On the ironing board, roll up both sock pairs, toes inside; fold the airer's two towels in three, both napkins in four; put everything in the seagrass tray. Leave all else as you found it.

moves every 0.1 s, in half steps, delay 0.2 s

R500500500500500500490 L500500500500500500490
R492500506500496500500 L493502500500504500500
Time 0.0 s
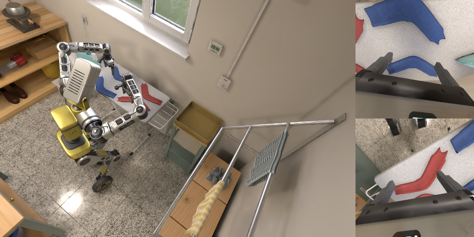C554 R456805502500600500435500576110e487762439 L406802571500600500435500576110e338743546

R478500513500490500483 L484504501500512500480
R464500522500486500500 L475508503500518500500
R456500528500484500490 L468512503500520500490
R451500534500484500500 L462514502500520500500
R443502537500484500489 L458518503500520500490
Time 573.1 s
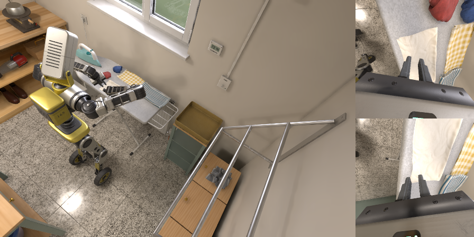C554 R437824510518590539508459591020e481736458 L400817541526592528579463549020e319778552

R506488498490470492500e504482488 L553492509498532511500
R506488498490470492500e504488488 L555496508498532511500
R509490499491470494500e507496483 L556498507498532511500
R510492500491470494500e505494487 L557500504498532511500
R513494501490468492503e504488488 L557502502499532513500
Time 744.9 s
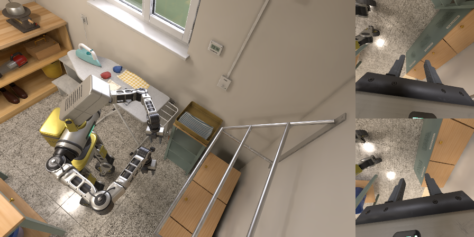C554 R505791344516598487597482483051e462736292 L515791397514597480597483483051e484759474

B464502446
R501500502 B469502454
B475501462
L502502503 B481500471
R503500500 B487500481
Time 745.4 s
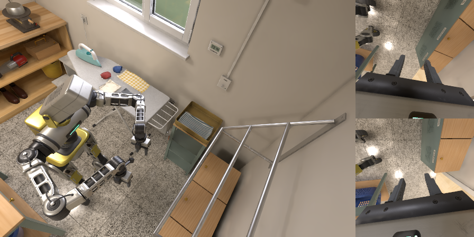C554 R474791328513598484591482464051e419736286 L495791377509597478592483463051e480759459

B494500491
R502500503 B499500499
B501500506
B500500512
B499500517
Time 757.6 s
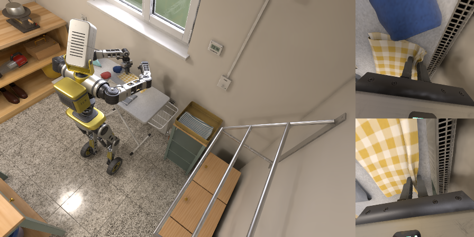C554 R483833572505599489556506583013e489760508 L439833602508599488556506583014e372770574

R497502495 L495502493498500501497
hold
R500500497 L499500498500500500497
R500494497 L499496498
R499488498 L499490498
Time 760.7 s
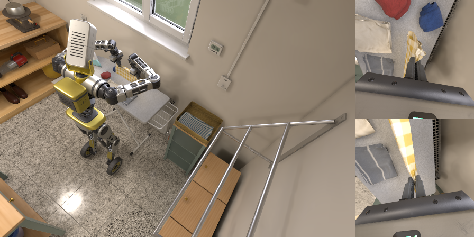C554 R471795553519598509555482582007e504738490 L426795583521597507555482582003e345760582

hold
hold
hold
hold
hold
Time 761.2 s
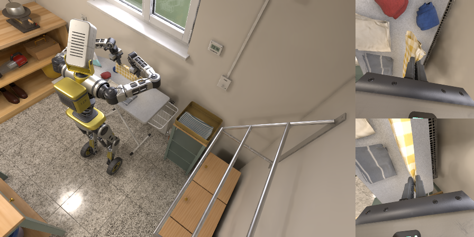C554 R471791553520597511555479581007e504737490 L426791584523597509555479581003e345759583

hold
hold
hold
hold
hold
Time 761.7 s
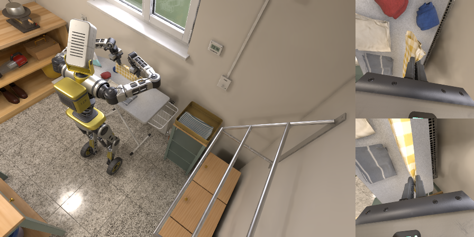C554 R471791553520597511555479581007e504737490 L427791584523597509555479581003e345759583

hold
hold
B496500505
B489500515
B479499528
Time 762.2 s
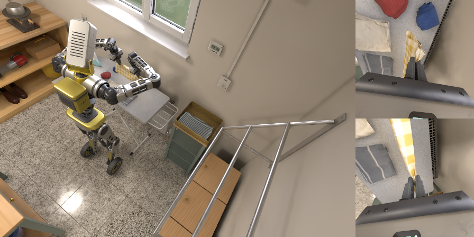C554 R471792553520597511554479581007e504737490 L427791584523597509555479581003e345759583

L496498498 B470499540
R497498500 L496498498 B462499550
B455498560
B449497568
R499498498 L499498498 B445496573
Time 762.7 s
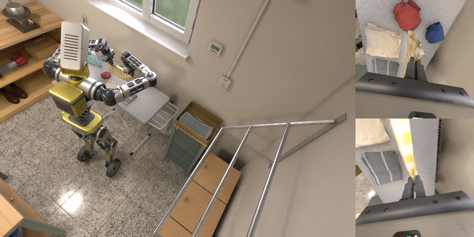C554 R456792552518597513545480587007e495737493 L408792577522597512545480587003e327759567

B443496577
B442495579
R500500500 L500500500 B442496578
B444496575
B448497570
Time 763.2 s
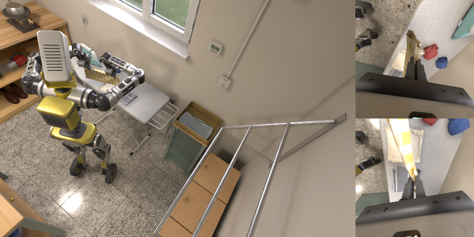C554 R420791541514597518520480596007e474737495 L367791552518597517520479596003e292759520

B453497563
B459498555
R503502500500500500495 B467498545
L503500500 B475499533
B485500521
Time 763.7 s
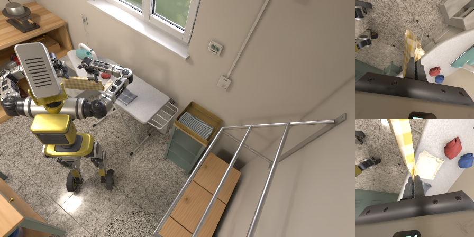C554 R391791522510597521496479598004e455737491 L337791520513597521496479598003e272759471

L502502503 B494500509
R502500503 L501502504 B499500499
B501500492
B500500487
B500500482
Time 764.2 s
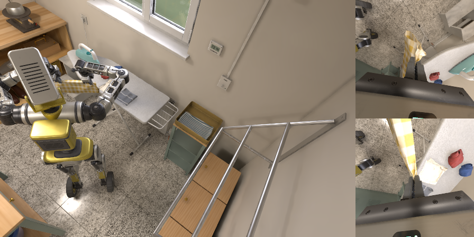C554 R384792516508597522489479597003e451737489 L331791511512597522489479597003e270759457

B499500477
R502500499 L503500500 B500500472
B500500467
B500500461
B500500457
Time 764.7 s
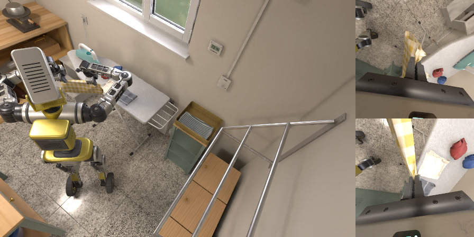C554 R393791515510597521496479598003e457737483 L340791513513597521497479598003e274759465

B500500452
B500500448
R502500499500502500500 B500500444
R502500499 B500500440
B500500436
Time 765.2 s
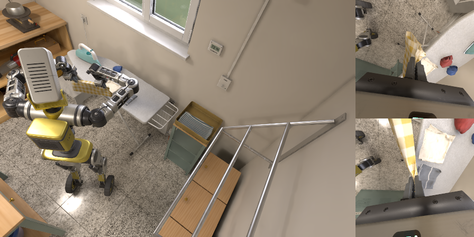C554 R413791510513597519512479597003e470737468 L359792517516597518513479597003e287759480

B500500432
B500500429
L502500499 B500500426
B500500423
B500500421
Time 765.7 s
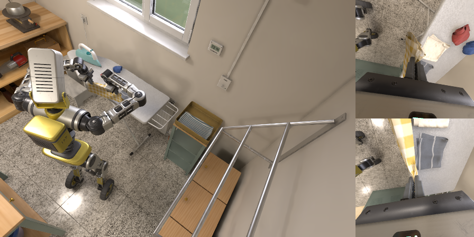C554 R438791497517597515536479591003e485737443 L388792517520597514535479591003e309759498

B500500419
B500500417
R502500499 B500500414
B500500413
B500500413
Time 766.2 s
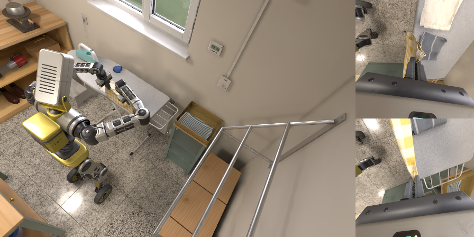C554 R465791474521597510561479577003e493737408 L423792507523597507560479577003e341759513

B500500412
B500500411
B500500411
B500500412
B500500413
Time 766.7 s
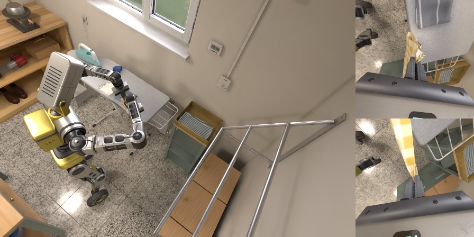C554 R484792440523597502582479553003e490737369 L455792485525597500582480553003e380759517

B500500414
B500500415
B500500416
B500500418
B500500420
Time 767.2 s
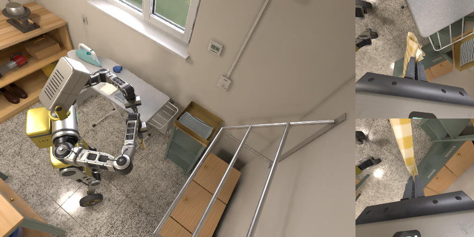C554 R492792402523597495595479524003e475737333 L479792455523597492595479525003e417759508

B500500423
B500500426
B500500429
B500500431
B500500435
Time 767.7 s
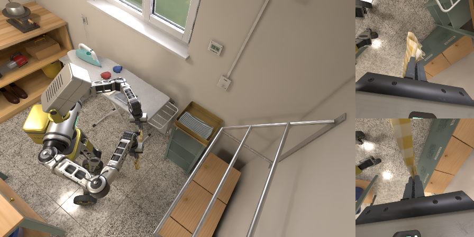C554 R488792368520597489598479496003e451737306 L491792421520597485598479496003e447759491

R501500502 B500500439
B500500443
L501500502 B500500447
B500500452
B500500457
